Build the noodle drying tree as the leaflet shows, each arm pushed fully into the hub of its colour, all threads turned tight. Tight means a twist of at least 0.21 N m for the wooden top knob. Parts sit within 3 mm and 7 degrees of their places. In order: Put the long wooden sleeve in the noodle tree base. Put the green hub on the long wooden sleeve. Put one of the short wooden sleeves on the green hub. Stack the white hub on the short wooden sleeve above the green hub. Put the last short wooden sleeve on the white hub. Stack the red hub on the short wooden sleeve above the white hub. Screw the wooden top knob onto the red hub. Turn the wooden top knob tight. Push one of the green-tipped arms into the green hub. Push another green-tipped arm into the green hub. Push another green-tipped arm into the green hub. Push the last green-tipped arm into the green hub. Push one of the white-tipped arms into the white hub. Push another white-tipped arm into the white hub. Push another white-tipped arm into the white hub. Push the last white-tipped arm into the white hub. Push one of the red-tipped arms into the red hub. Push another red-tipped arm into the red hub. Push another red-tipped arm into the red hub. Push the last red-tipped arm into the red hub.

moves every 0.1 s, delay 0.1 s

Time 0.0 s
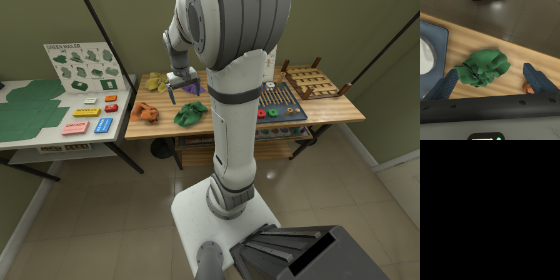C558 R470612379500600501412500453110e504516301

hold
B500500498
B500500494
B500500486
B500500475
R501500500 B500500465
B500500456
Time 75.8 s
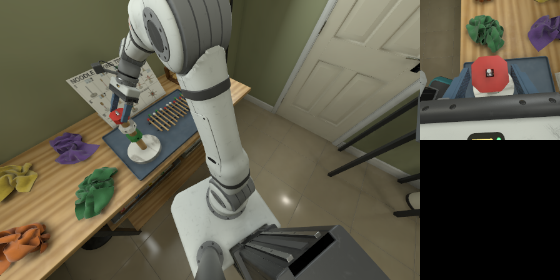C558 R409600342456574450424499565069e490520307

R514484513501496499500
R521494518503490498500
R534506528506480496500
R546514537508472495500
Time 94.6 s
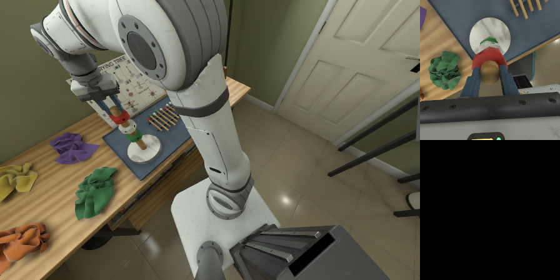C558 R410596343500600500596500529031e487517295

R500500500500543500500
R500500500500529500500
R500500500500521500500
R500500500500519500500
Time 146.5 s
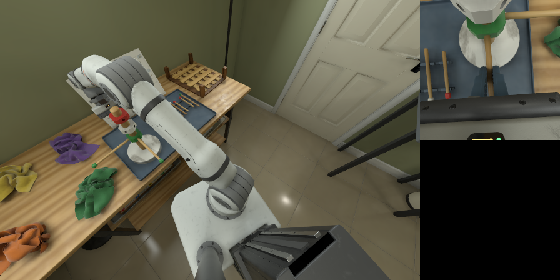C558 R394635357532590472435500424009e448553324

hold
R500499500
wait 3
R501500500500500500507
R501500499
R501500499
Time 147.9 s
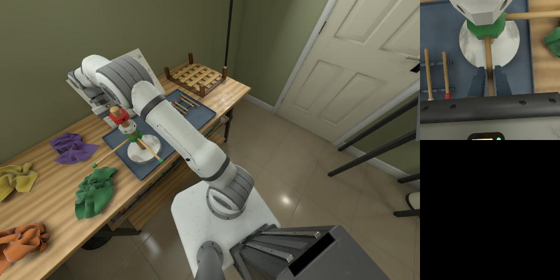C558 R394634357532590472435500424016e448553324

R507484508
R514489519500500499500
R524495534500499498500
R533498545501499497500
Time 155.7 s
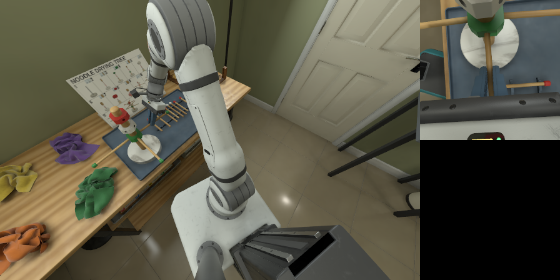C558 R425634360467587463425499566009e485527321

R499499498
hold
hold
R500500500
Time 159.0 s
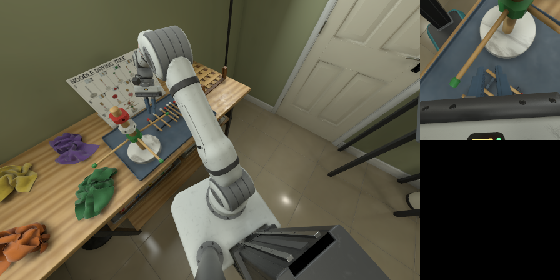C558 R425633378504585447400500491017e471546339

R506541524501457500500
R505538520501462500500
R504532514501472500500
R502527508501482500500
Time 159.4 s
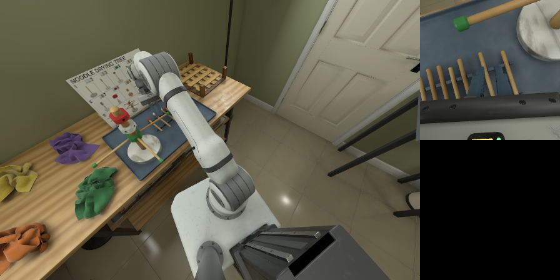C558 R427649388534585459423500436017e460562346

R501517503501492500500
R500507501
R500501500500500501500
hold
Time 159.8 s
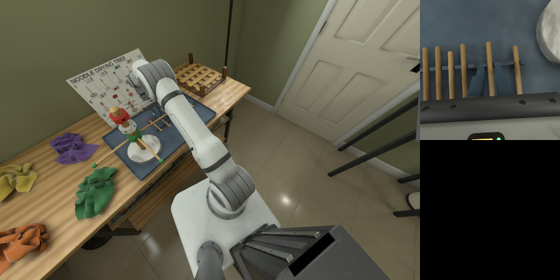C558 R428657390540585466435500424017e457566347

R501500500500500500500
hold
R500505500
R500513500
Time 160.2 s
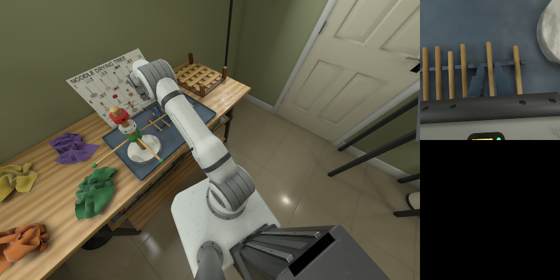C558 R428657390540585466435500424017e457566347

R500519500
R500519500
R500513500
hold
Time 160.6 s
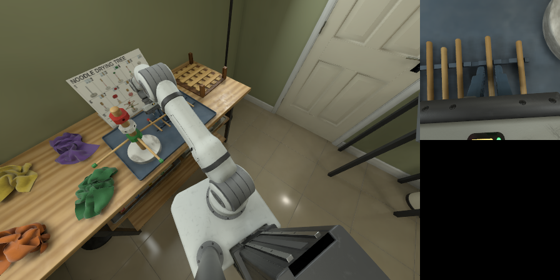C558 R428664390540585466435500424017e456569348

hold
hold
R500500499500500500496
hold
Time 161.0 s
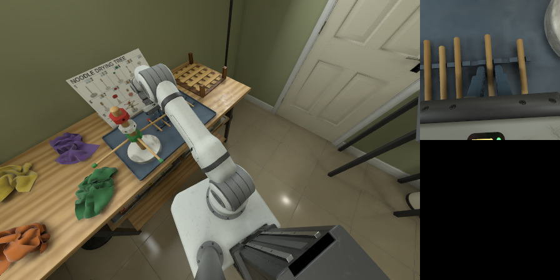C558 R427665391540585466435500424017e456570348

hold
R501499500500500500497
hold
R500499500500500500497
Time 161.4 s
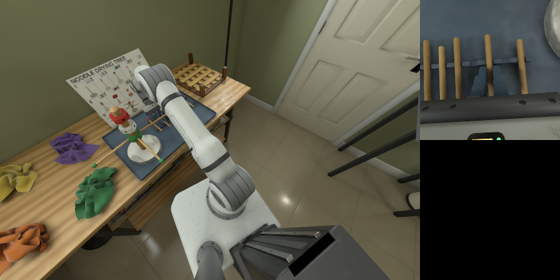C558 R428665390540585466435500424010e456570348

hold
R500500500
hold
R501492500
R502480500500499500500
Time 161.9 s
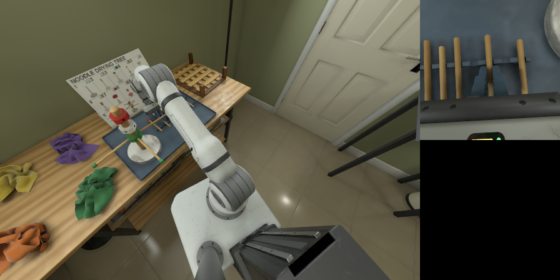C558 R428665390540585466435500424009e456570348

R512467502500492500500
R526459505500484499500
R538453505500476499500
R544448503500469499500
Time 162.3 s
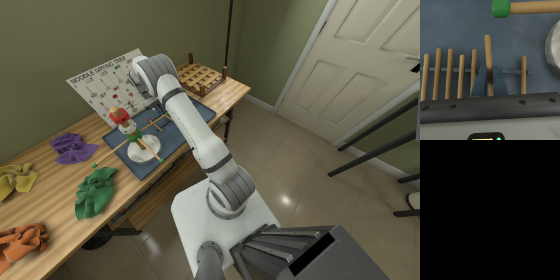C558 R435651392545585472447500415009e459561345

R542448493500462501500
R536450481500457502500
R524457464500456503500
R511464451500457502500
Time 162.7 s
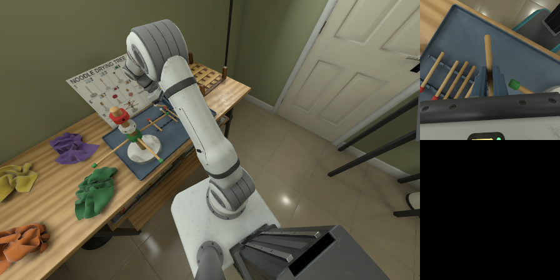C558 R450631387551586499498500400009e471538330

R501472442500459501500
R494478438500460500500
R491483437500461499500
R488485436500460499500
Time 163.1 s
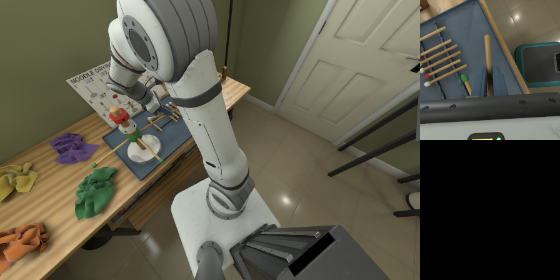C558 R450620364542586528554501416009e485520303

R484488436501458498500
R479491436501457498500
R470495440501459499500
R459499444501463500500
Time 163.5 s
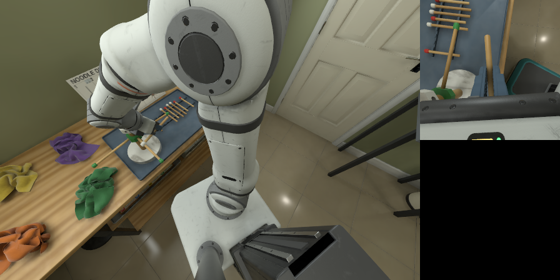C557 R443616338521584549592500460009e500514284

R450503452500470500500
R444506460499477500500
R447507471499484500500
R455507481499489501500
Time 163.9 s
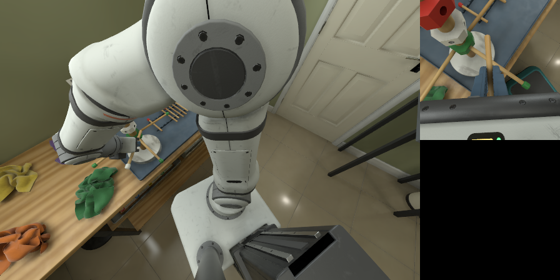C558 R423617319500584554600500499009e500513280

R469505493499493501500
R482503504
R492501507499499500500
R497500505
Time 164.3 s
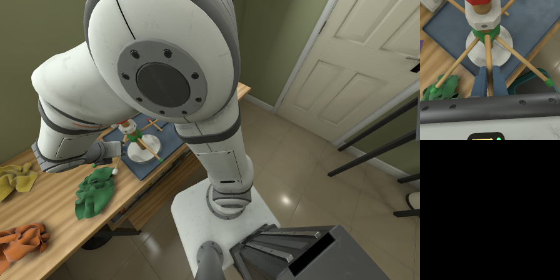C558 R412619317495584554600500508009e490515280

hold
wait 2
R500500501
R499499503
R499499505
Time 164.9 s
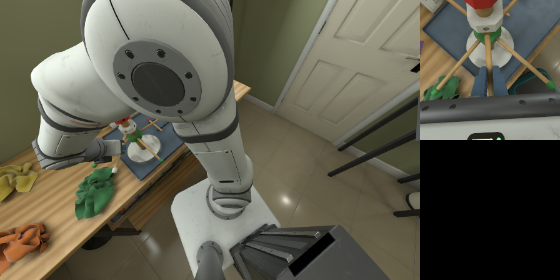C558 R412619318496585553600500508009e490515281

R499499506
R499500506
R499500505
R499500504
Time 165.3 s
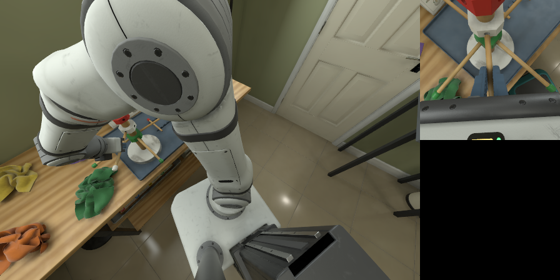C558 R411618320496585553600500508009e489516281

R500499505
R500499506
R499500507
R499500506
